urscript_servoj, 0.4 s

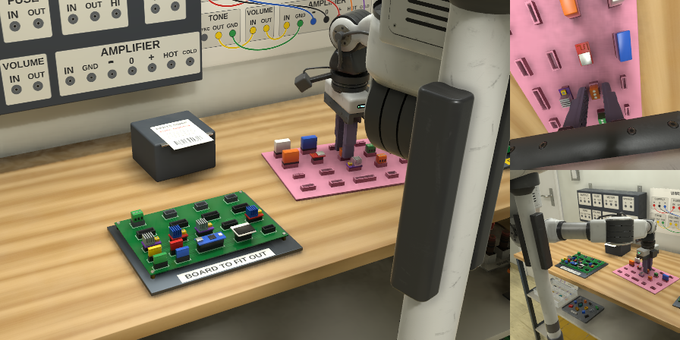R joints 88 94 -106 96 -87 74 -59, 634 -355 29, 0 0 -100, 91 -42 0, 22. Torso joints 611. Base. Camera -144 604 628, 64 -61 -47, -68 -73 2
servoj([1.5381, 1.6466, -1.8429, 1.6686, -1.5241, 1.2954, -1.0269])
rq_move(205)
set_torso([0.611])
set_base([0.000, 0.000, 0.0000])

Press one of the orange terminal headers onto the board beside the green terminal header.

rq_move(255)
